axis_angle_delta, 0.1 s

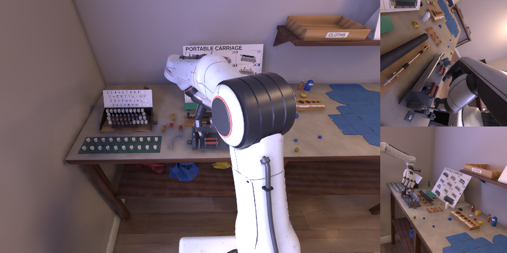R 532 52 78, -37 0 -93, 0 -100 0, 40, tips 21 24 176, 21 109 178, 9 62 105, -14 58 93, -30 56 83. Base. Camera 23 155 628, 71 -2 -71, -2 -100 0

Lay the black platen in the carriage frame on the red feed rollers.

position: 1.1 -0.2 1.3; rotation: 0.07 -0.25 0.96 5.7; gripper: 3.1; thumb: 0.0 0.9 0.1; index: 0.0 -0.6 0.0; middle: 0.0 0.0 0.0; ring: 0.0 0.0 0.0; little: 0.0 0.0 0.0
